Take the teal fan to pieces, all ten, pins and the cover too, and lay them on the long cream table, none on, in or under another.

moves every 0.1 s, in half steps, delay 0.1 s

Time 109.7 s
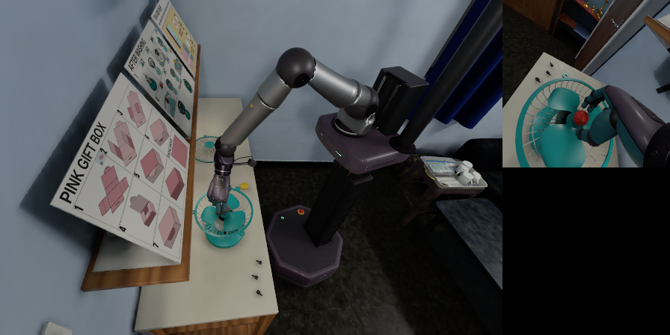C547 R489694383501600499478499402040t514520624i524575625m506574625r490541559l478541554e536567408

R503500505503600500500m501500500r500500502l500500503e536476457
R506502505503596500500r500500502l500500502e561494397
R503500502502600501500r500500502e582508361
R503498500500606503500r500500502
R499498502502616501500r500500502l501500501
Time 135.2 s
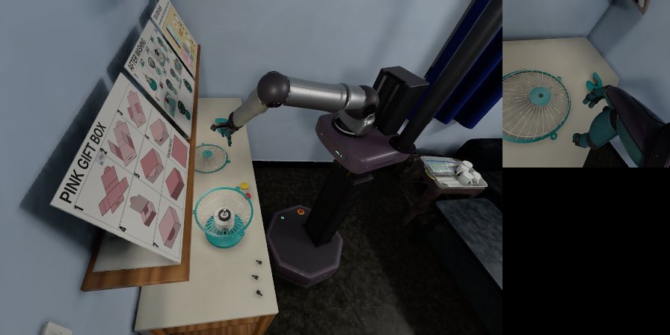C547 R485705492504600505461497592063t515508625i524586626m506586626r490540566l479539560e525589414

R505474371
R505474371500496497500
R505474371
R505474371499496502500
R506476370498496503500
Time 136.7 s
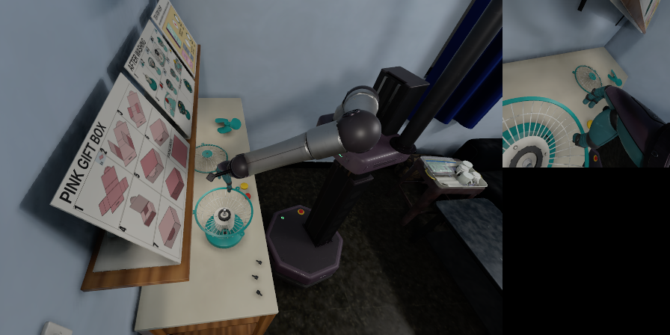C547 R488690406500600501453499588063t515508625i524586626m506586626r490540566l479539560e571584364

R504494401
R503498418
R503504444500498500500
R503508464
R502508484
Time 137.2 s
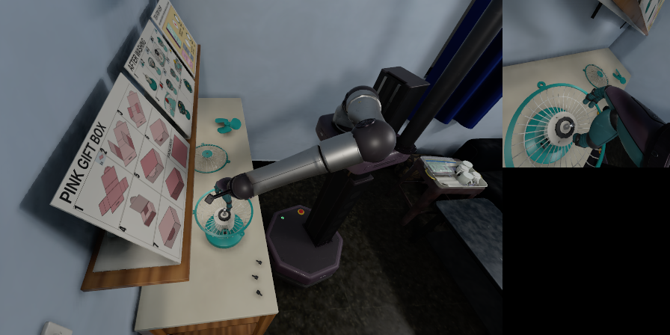C547 R489689385499600500452499588063t515508625i524586626m506586626r490540566l479539560e578587360

R501506496
hold
hold
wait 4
R501498506
hold
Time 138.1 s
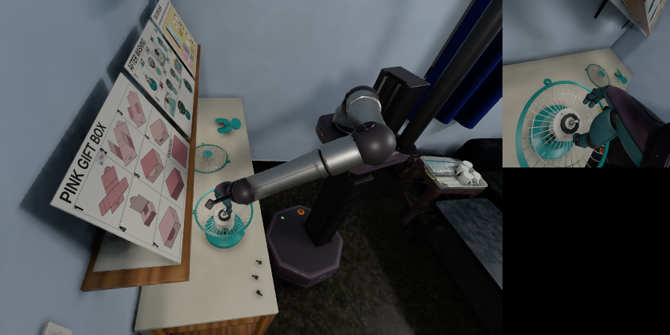C547 R489691382500600500451499587063t515508625i524586626m506586626r490540566l479539560e578588360

hold
hold
R500512503i500501500
R500524503t500506500i500498500m500497500l500500499
R502540504t500501500m500499500l500499500
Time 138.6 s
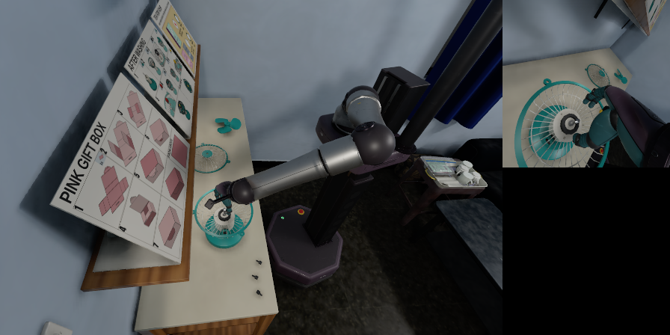C547 R489692383500600500451499587063t515508625i524586626m506586626r490540566l479539560e578588360

R502546501t500508500i499497500m500496499r500500499l500500499
R503550502500498500500t500498500i500500499m500501500r500500501l500500501
R502546501m500501500
R502540504i500501500r500500501
R500532503
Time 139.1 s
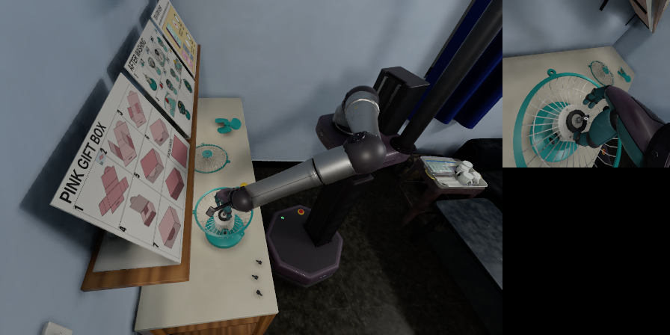C547 R489702383500600501451499587059t515510625i524584625m506584625r490540566l478539560e576596359

R502524504
R500516503
R500510503
hold
hold
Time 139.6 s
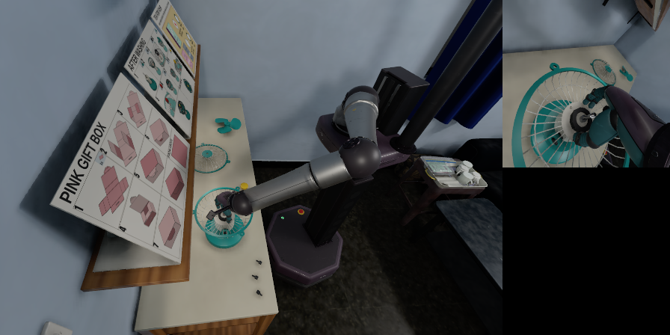C547 R489707383500600501451499587061t515509625i523585626m506585625r490540567l478539560e575600359

hold
R502498501497496500500t500506500i500495500m500494500
R502498501497494500500t500501500i500499500m500499500
R503498502500490500500t500507500i500497500m500497500r500500498l501500499
R502498504500488500500t500504500i500495500m500495500r500500499
R502498504500476500500i500495500m500495500
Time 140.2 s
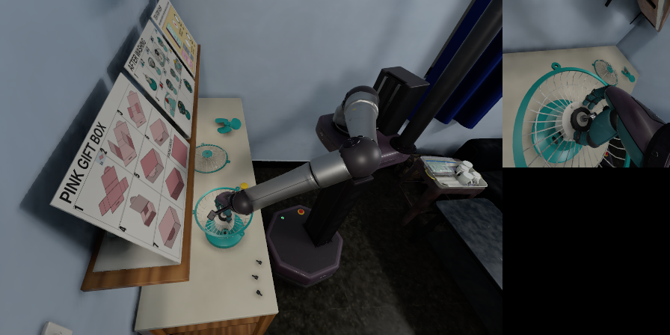C547 R489707383500600500448500585055t515512625i523582626m506582625r490540566l479539560e575599359

R500498503500462500500t500498500i500495500m500495500r500500501
R500498503500438500500t499502500i500499500m500499500
R502498504500416500500t499508499i500497499m500497499r500500499l500500499
R501498506500398500500t500515498i500495499m500495498r500500497l500500497
R502498504499390502500t501516497i500494499m500494498
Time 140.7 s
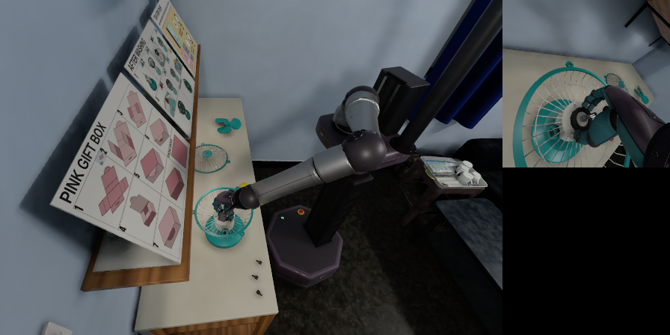C547 R489707383500600500422500562048t515514625i523577625m506576625r490540566l479539559e575593360

R500496503499386502500t500517497i499492499m500492498r500500497
R500496503499384502500r500500497l501501498e390436594
R500496503499382502500t498516498i499491499l501501498
R500496503497382500500i499492499r500500497l501501498e391466612
R500496503498384499500r500501497l500500498
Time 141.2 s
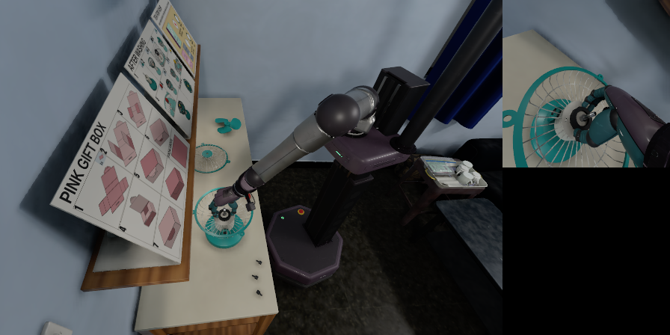C547 R489707383500600501402500482045t517516624i524576625m506575625r490540561l479540555e556578375

R502496504498384499500e415492604
R502496504498382499500t499516497r500501497l500500498e431510584
R501496506498382499500
R501496506498382499500
R499496507498388499500r500501499l500501499
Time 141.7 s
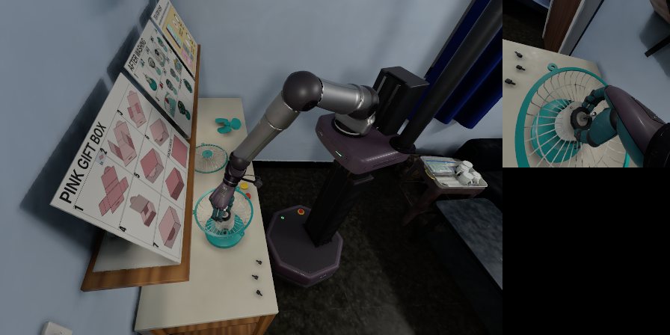C547 R489707382500600500452500412045t515516624i524576625m506575625r490541557l479540552e538577395

R499496507498408499500
R499498507501432498500
R499498507501462498500r499501499l500501499
hold
R499498507500496500500
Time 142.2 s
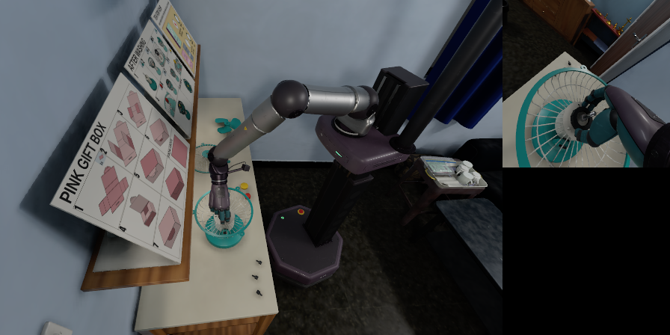C547 R489707383501600500514500401045t515517624i524576625m506576625r490542556l478541551e534585397

hold
hold
R499496504502504501500t501511499i499493499m500493499r500501500
R499494504502510501500t500504500i500498500m500498500
R499494504502524501500t500499500i500501500m500501500r500499500
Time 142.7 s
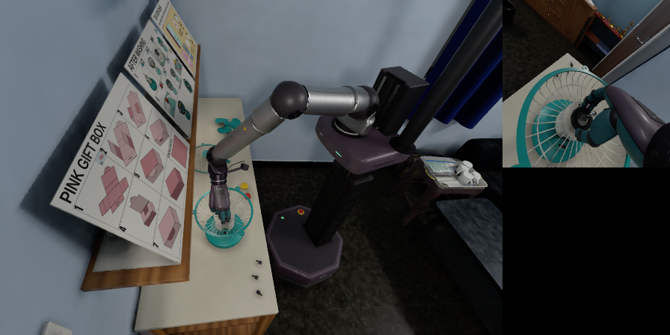C547 R489707383501600500515500401045t514517624i524577625m506577625r490543556l478542551e533586398

R499496504500540500500t500497500i500503500m500503500r500499500
R498496503500566500500t501495500i500505500m500504500
R498498503500592500500t501493500i500507500m500507500r500499504l500498504e520462491
R500498503500608500500i500505500m500505500l500499503
R502500504502614501500r500499507l501498506
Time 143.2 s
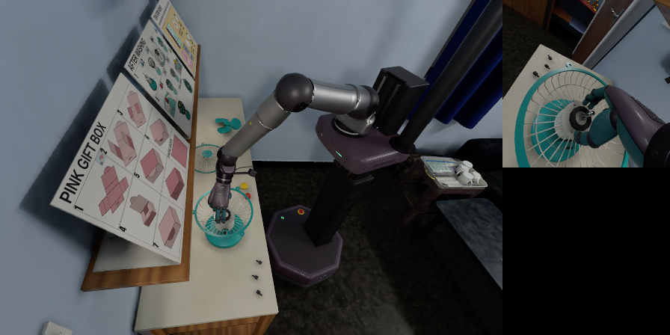C547 R489706383501600499471499404058t515511624i524584626m506583626r490541558l478541552e535580398

R503500502502616501500t500499500e547472450
R505500504503618500500r500500502l500500503
R503500502500618500500r500500502l500500502e582508396
R503500502502616501500r500500502l500500502
R502500504502616501500
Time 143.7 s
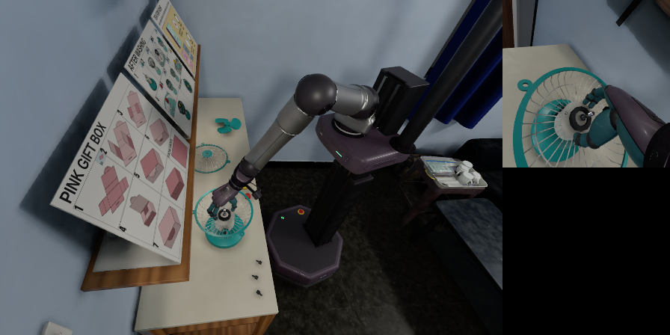C547 R489706383501600499408500461061t515509624i524585626m506585626r490540563l478540558e546575387

R502498501502616501500r500500502
R502498501502618501500
R501498498502618501500l501499501e616592408
R501498496502616501500
R501498496502612501500
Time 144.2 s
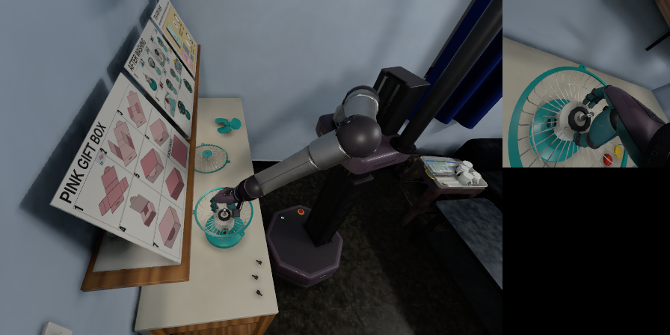C547 R489706384501600499411501546061t515509624i524585626m506585626r490540566l479539559e570586364

R500500497502592501500
R501502498502568501500
R502502501502538501500
hold
R502498501500504500500
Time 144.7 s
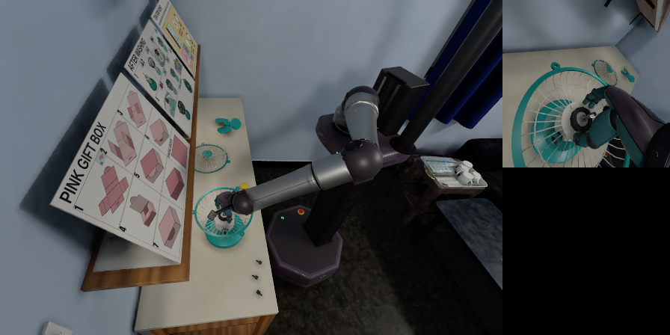C547 R489707383499600500450500586061t515509624i524585626m506585626r490540566l479539560e576601358

hold
hold
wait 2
R500500503500496500500t500511500i500489500m501490500
R500500503500494500500t501504500i500498500m500498500
R500498503500492500500t500503500i500497500m500496500
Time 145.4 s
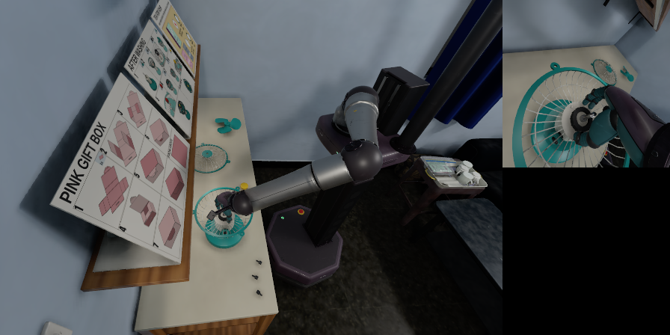C547 R489707383500600500449500586052t515513625i524580626m506580626r490540566l479539560e576601358

R500498503500488500500t500501500i500498500m500499500
R500498503500478500500t500507499i499494499m500494499r500500499l500501499
R500498503500462500500t501514498i499491499m500492498r500500497l500500497
R500498503499438502500t501516498i499492499m500492498l501500497
R501498506499416502500r500500497l501500497
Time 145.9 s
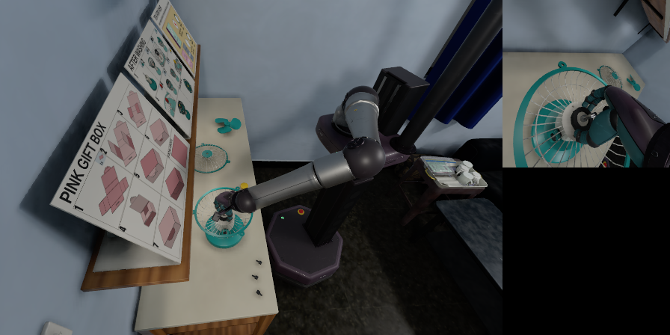C547 R489707383500600500435500576046t515515624i523576625m506576625r490540564l479539558e577599358

R501496506500398500500t500517498i500492499m500493499r500500497l501501497
R501498506500390500500
R501498506500386500500r500500497l500500498
R502498504499384502500t499517497r500500497l500500498e375424610
R502496504497382500500e375442623
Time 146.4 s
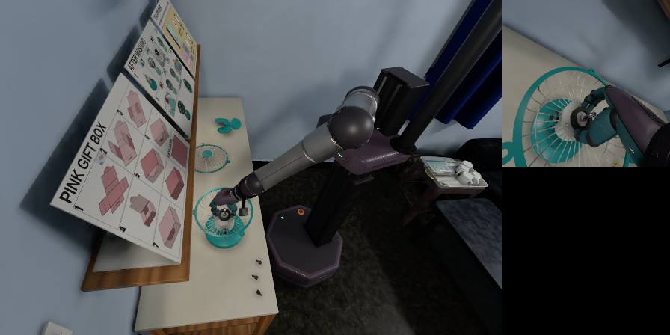C547 R489707383500600501400500509045t517515625i524575625m506575625r490540560l479540554e565583367

R502496504497382500500
R502496504498382499500r500501498l500501498
R502496504498382499500e409490622
R499496504498382499500
R499496504498382499500e448524566
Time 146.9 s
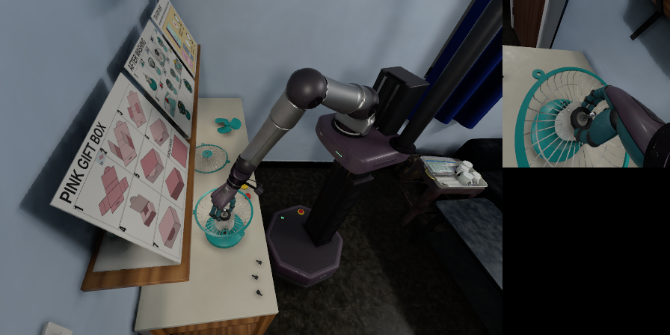C547 R489707382500600500430500428045t516516624i524576625m506575625r490541557l479541552e541574393

R501496506498384499500i499491499m500493498r500501499l500501499
R501498506498388499500
R499498507500408497500
R499498507501432498500t499516497r499502499
R499498507501462498500
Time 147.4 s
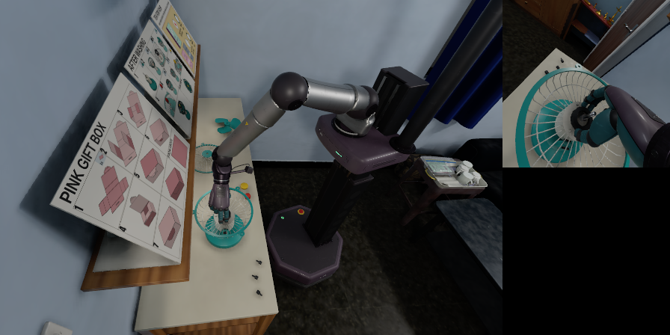C547 R489707382501600500504499400045t515516624i524576626m506576625r490542556l478542551e533581401

R499498507
R499498507500496500500
hold
hold
R499496504502504501500t501511499i499493499m500494499
R499496504502510501500t500504500i499498500m500498500
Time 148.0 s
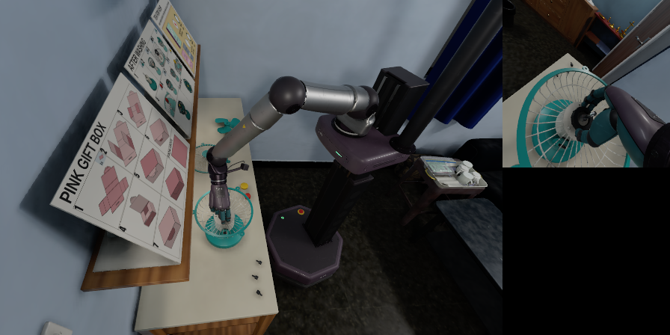C547 R489707383501600499516499401044t514517624i525576626m506576625r490543556l478542550e532584401

R499496504502522501500t500499500i500501500m500501500
R499496504500538500500t500497500i500503500m500503500
R498496503500566500500t501495500i500505500m500505500
R499498502500592500500t501492500i500508500m500508500r500498504l500499504
R500498500500610500500t501495500m500505500r500499504l500499503
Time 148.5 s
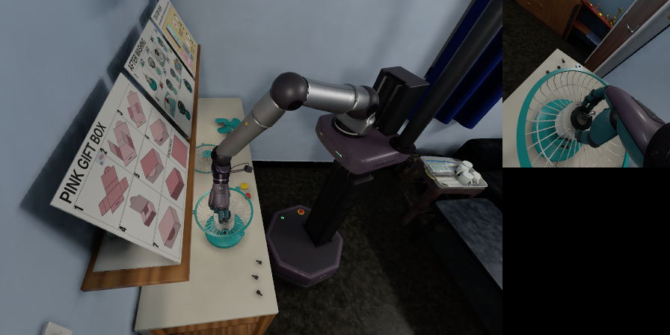C547 R489706383501600500494500400051t514514624i525580626m506580626r490543556l478542550e533581401

R503498502500614500500i499503499r500498507l501498506e531462474
R505500504502614501500l500499503
R505500504502612501500i499499500r500500504e562492412
R505500504503614500500r500500502l500500502
R502498504502614501500r500500502
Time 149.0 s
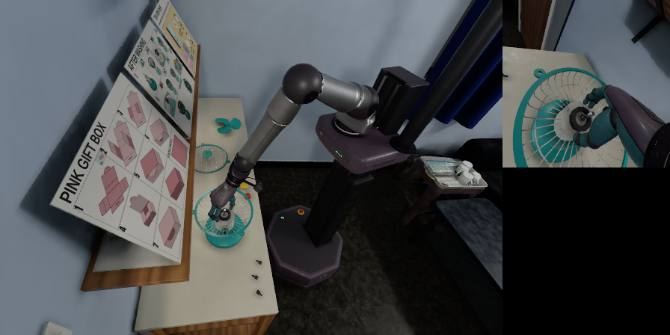C547 R489706383500600499422500437061t515509624i524585625m506585626r490541563l478540556e540573395

R503498502502616501500
R502500501502616501500r500500502l501500502
R501500498502616501500r500499501
R501498496500616503500e632606390
R502496494500616503500
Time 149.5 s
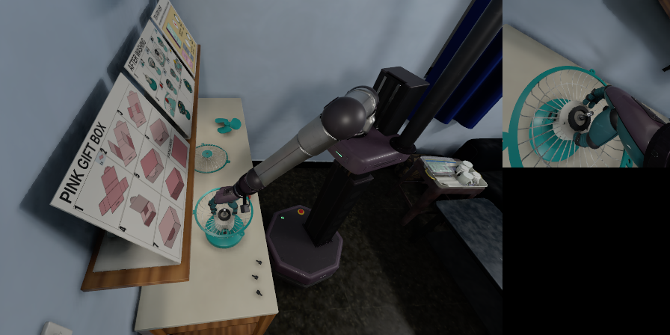C547 R489706384501600500402501520061t515509624i523585626m506585626r490541566l479540559e564582368

R501496496502614501500
R500498497502596501500
R501502498502570501500
R500502500502540501500
hold
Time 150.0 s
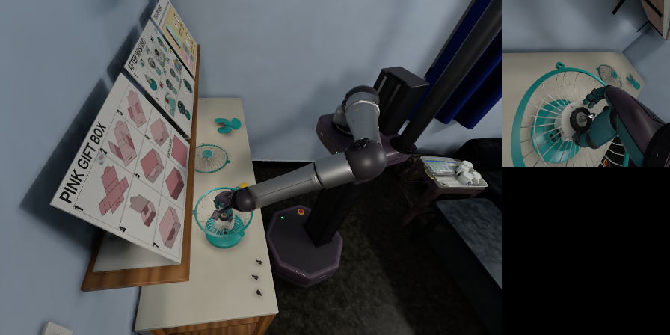C547 R489706383500600499444500583061t515509624i523585626m506585626r490540566l479540559e578601358

hold
hold
R502500501500498500500t500505500i500496500m500495500
R502500501500494500500t500502500i500501499m500499499
R500500503500490500500t500506500i500498500m500497499r500500499l500500499
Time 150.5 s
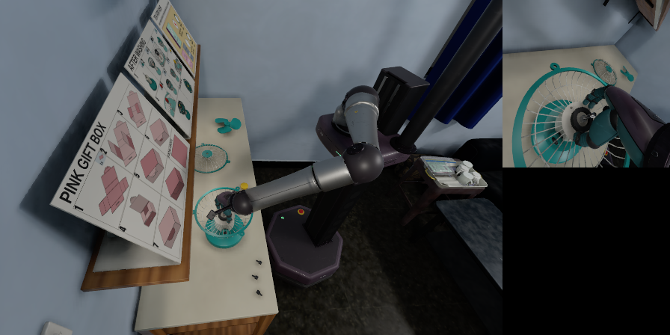C547 R489707383499600500450500586057t515511624i523583626m506583626r490540566l479540559e577603358

R500498503500486500500i500496500m500495500r500500501l500499500
R502498504500478500500t500504500m500495500
R502498504500464500500t500499500i500495500m500495500r500500501
R500498503500438500500i500495500m500496500
R500498503500416500500t500502500i500499500m500499500
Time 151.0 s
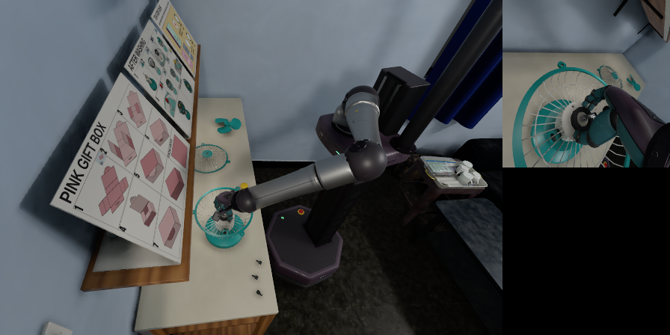C547 R489707383500600500435500576050t515513624i523578626m506577625r490540566l478539559e578600358

R499498504500398500500t500509499i500497499m500497499r500500498l501501499
R501498506500390500500t501516498i500495499m500494498r500500497l501500497
R501496506500386500500t500518497i500493499m500493498r500500497
R500496503497384500500t500518497i500493499r500500497l501500497
R502496501497382500500i499492499m500493499r500500497l501501497e363436641
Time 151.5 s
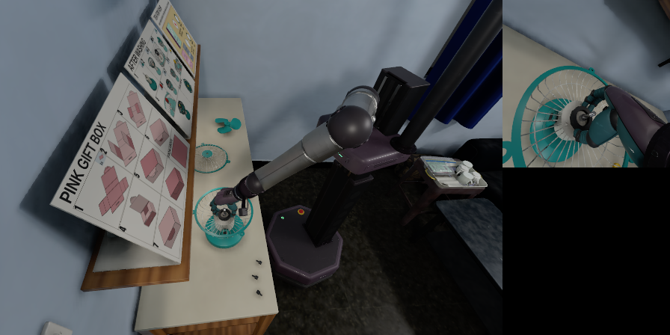C547 R489707383500600501400500509044t517515624i524576625m506574624r490540564l479539557e565583368

R502494501497382500500t498516498r500500497
R502494501497388500500r500500497l500500498
R502496501496396499500r500501497l500500498
R500496503496400499500e430496621
R500496503498402499500e450514583
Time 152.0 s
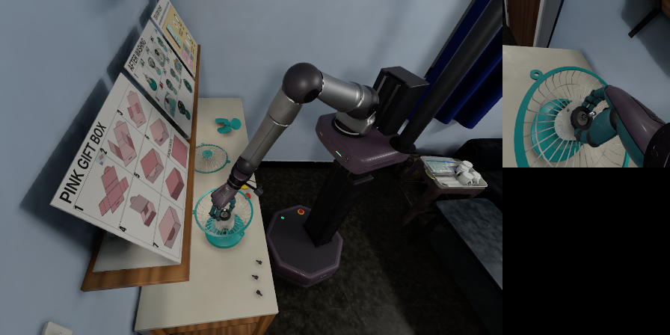C547 R489707383500600500427500432044t515516624i524576625m506575625r490540559l479540553e539573397

R500496503498400499500t501516498m500492498r500501498l500501499
R502496504500396500500
R501496506500396497500
R502496507501414498500t501516497r500501499l500501499
R502496507501438498500
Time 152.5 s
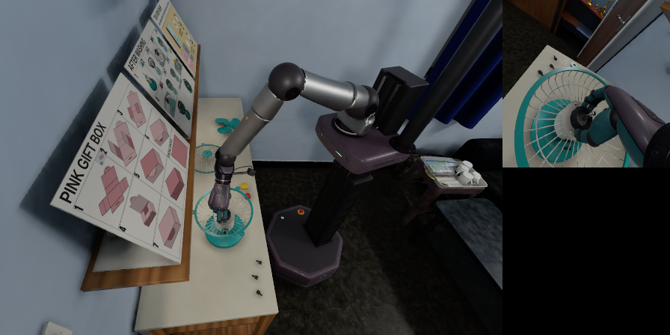C547 R489707382500600500495500400044t515516625i524576625m506575625r490541557l479541552e531578407

R502496507500468500500
Rr499501499
hold
hold
R501496506500504500500t501510499i500494499m500494498
R501494506500510500500t500502500i500499500m500498500
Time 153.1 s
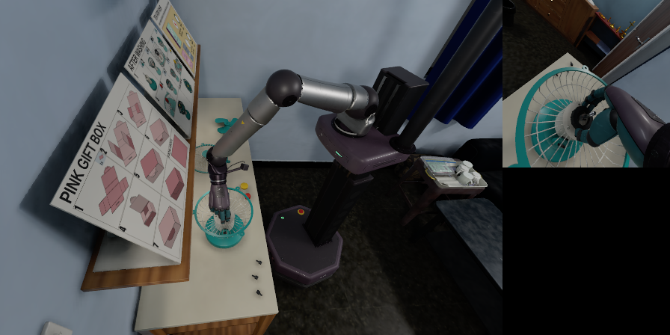C547 R489707383500600500516500401044t515517624i523576625m506575625r490542556l478542551e530582406

R501494506500524500500t500498500i500501500m500501500
R502494504500540500500t500496500i500503500m500503500
R499496502500568500500t501493500i500506500m500506500r500499501l500500501
R499498502500592500500t501493500i500508500m500508499r500499504l500499504
R499500502500602500500t501496500i500505500l500499503
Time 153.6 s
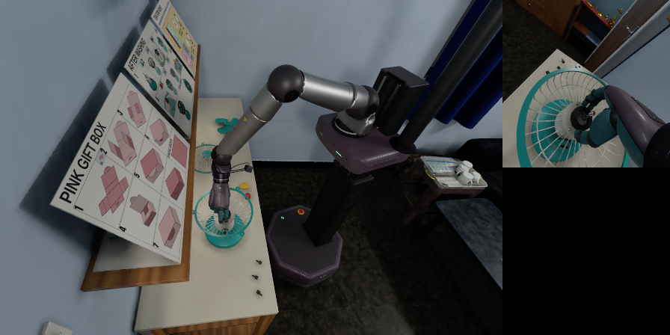C547 R489706383500600499494499400052t514513625i524580626m506579626r490542556l478542551e531579407

R502500504500602500500m500502500r500499507l501498505
R506502505501600498500i500499500l500500503e537480440
R506500505503600500500r500499505l500500503e562496389
R505500504503602500500r500500502l500500502e583508359
R502498501502608501500r500500502
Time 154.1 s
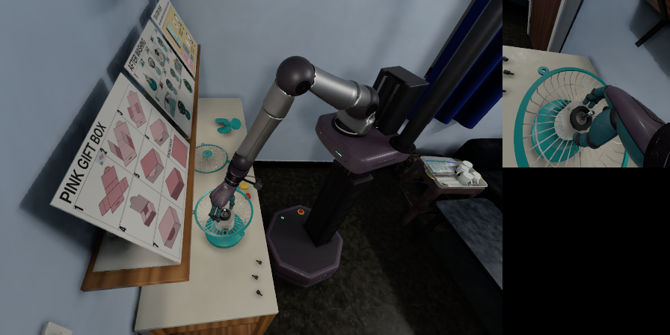C547 R489706383501600499427500432061t515509624i524585626m506585626r490540564l478540557e537572401

R500498503502614501500
R500498503502616501500l501500501
R502498501502618501500
R503498500502618501500
R502498497502616501500l500499501e636622393
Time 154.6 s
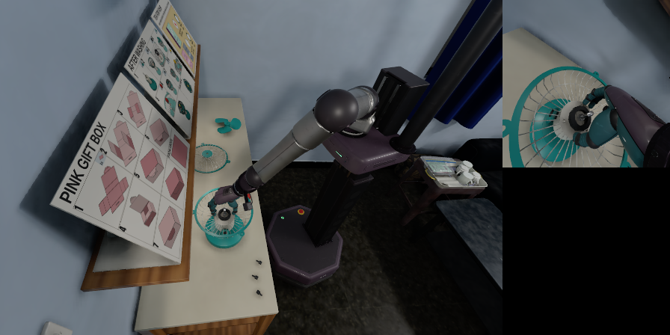C547 R489706384501600499400501509061t515509624i524584626m506584626r490540566l479540559e560579372

R502496494502616501500e601624427
R501498496502608501500
R501500498502586501500
R500502500502558501500
R502502501502530501500
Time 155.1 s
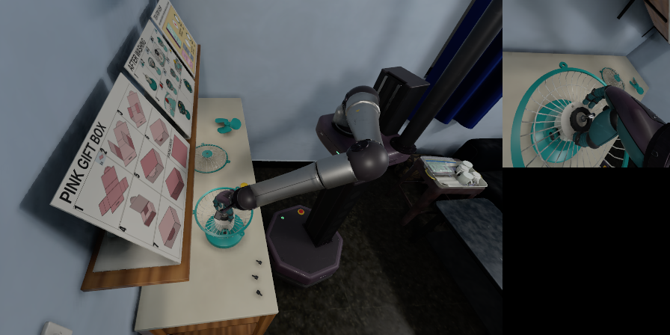C547 R489706383500600499439501579061t515509624i524584626m506584626r490540566l478539560e579601357

R502500501
hold
hold
hold
R500498503500498500500t500509500i500491500m500495500
R500498503500494500500t500511500i500490500
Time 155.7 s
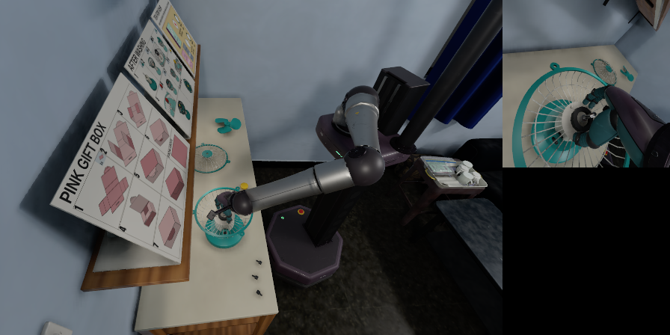C547 R489707383499600500450500587061t515509624i524584626m506584626r490540566l478539560e579605357

R500498503500492500500t500505500i500495500m500495500
R500498503500488500500t499498500i500496500m500494500
R502498504500476500500t499499500i500499500m500497500
R502498504500462500500t500506499i500495499m500498499r500500499l501500499
R500498503500438500500t500514498i499494498m500497498r500500497l501500497
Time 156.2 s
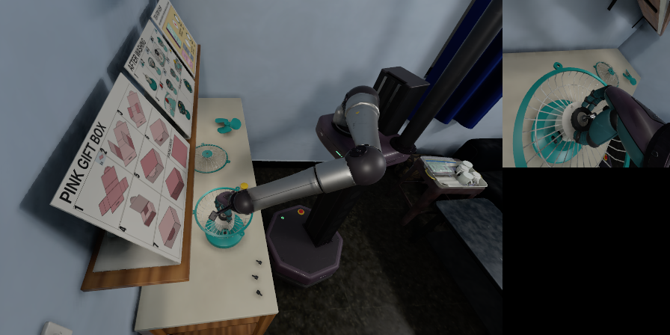C547 R489707383500600500444500583049t515512625i524575626m506577626r490540566l478539560e579603357

R500498503500416500500t501517497i499492498m500495498
R501498506500398500500t500515498i499491499r500500497
R501498506500390500500t500516498i499490499m500494499r500500497l501501497
R501498506499386502500m500495499
R502498504497384500500r500500497e352408636
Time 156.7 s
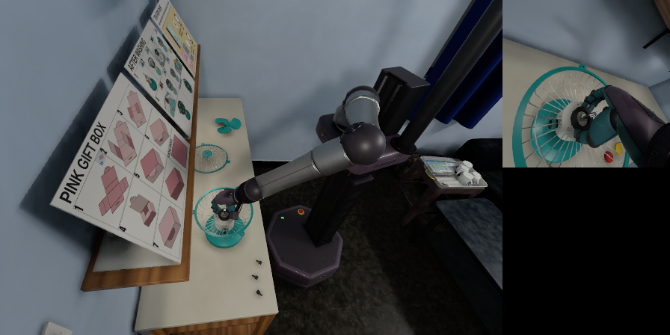C547 R489707383500600501406500534045t516515624i524575625m506574624r490540563l479539556e571587363

R502496504497382500500r500500497l500500498
R503496502497384500500
R503496502497390500500t498516497r500501497l500500498
R502498504498398499500
R501496506498404499500e429498632
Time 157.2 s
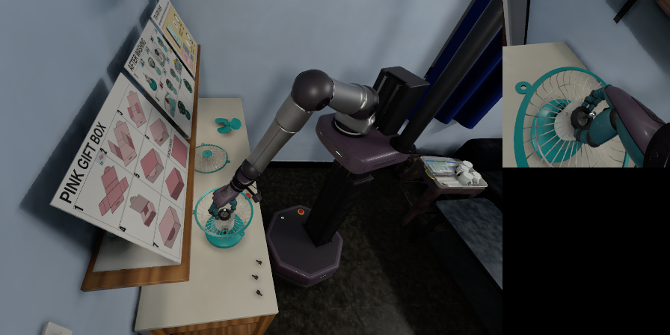C547 R489707383499600500413500450044t516516624i524575626m506575625r490540559l479540553e542573392

R499496504498408499500t500515498i499489498r500501498l500501499e453512582
R499496504498408499500
R499498504498402499500e480536509
R499498507501396498500r499502499l500501499
R501498508501408498500
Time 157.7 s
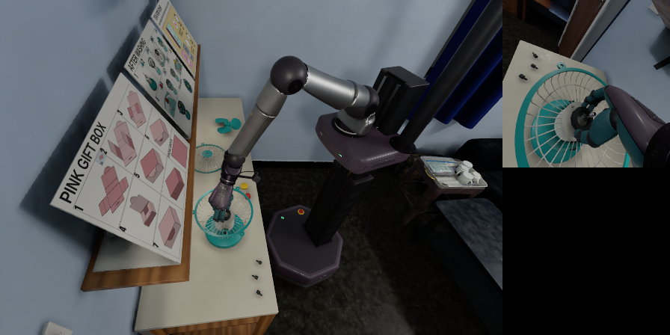C547 R489707382500600499467499405045t515515624i524575626m506575625r490542556l478541551e532575409

R501498508501430498500
R501498508501460498500
hold
hold
hold
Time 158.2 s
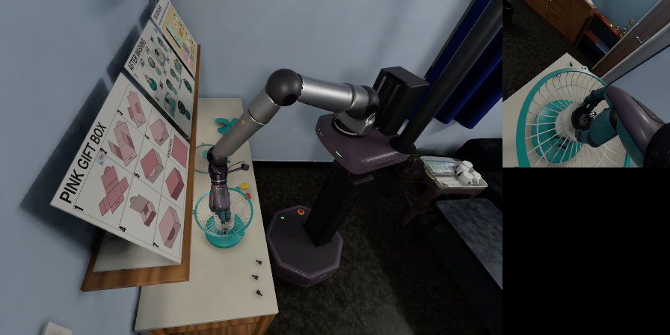C547 R489706382501600500515500401044t513516624i524575626m506576625r489543556l478542551e530582407

R498496506500504500500t502512499i499491499
R498496506500510500500t501504500i500497500m500498500
R498496506502522501500t500499500i500501500m500501500
R498496506502540501500t500497500i500503500m500503500
R498496503502568501500t500495500i500504500m500504500
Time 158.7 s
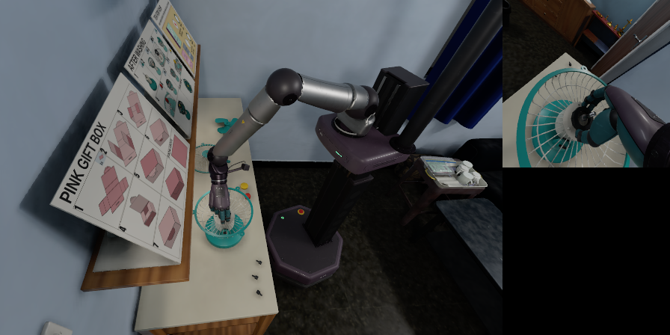C547 R489706383501600499511499401046t513515625i524576626m506577625r489543556l478542551e530581407

R498498503499592502500t501492500i499508500m500508500r500499502l500499501
R500498503500600500500t502495500i499507499m500506500r500498506l501498505e510456523
R502500504500600500500i500504499r500498504l500499504
R505500504501596498500t501500500r500499507l501499506e531480451
R505502504501598498500r500499505e558498388
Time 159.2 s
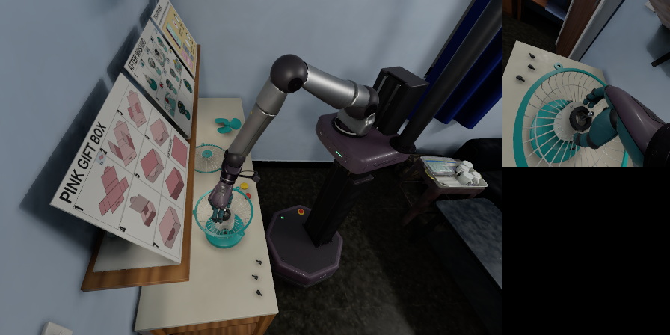C547 R489706383500600499451499413061t514508624i523585625m506585625r490541560l478540554e532573410

R503500502503600500500r500499505l501499504
R500498503503606502500r500500502
R500498503503612502500r500500501
R500498503502616501500
R500498500502616501500
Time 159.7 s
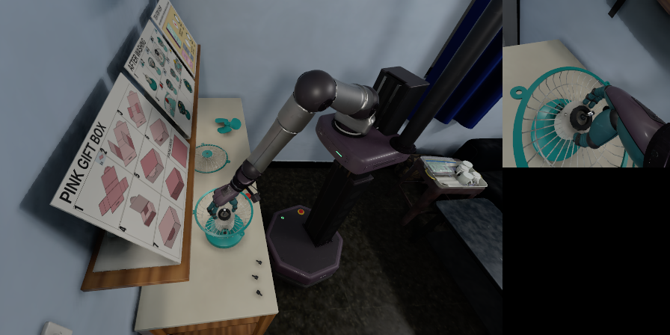C547 R489706383501600500404501472061t515509624i524585625m506585625r490540566l479539559e548574385

R500496500500616503500
R501496496500616503500e643622386
R501496493500616503500
R498496493503610502500
R498500496503588502500
